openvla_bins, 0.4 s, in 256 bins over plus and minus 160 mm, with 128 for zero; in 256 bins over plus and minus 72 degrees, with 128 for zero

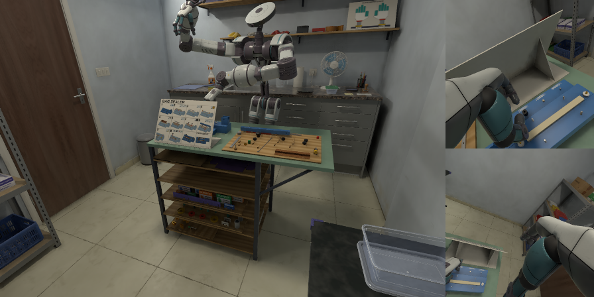R -248 -787 1527, 4 91 41, -62 34 -70, 119, tips 21 -14 152, 30 130 154, 6 130 155. L -101 -269 1627, -12 86 50, 53 -37 76, 13, tips 24 -35 134, 26 -81 135, 9 -54 92. Base. Camera 1395, -4 -91 -41

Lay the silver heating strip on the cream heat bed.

128 128 128 128 128 128 255 128 128 128 128 128 128 128 128 128 195 164 83 124 158 141 27 128 128 128 128 128 128 128 128 128 128 128 128
